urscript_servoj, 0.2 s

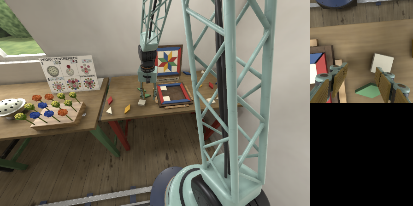R joints -15 30 120 2 30 27, 648 168 76, 0 2 -100, 23 97 2, 68. Torso joints 25. Base. Camera 58 199 653, 66 -9 -75, -13 -99 0
servoj([-0.2580, 0.5153, 2.0907, 0.0311, 0.5298, 0.4631])
rq_move(157)
set_torso([0.025])
set_base([0.000, 0.000, 0.0000])

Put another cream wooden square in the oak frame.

servoj([-0.3351, 0.5440, 2.0667, 0.0139, 0.5267, 0.6248])
set_base([0.000, 0.000, 0.0001])
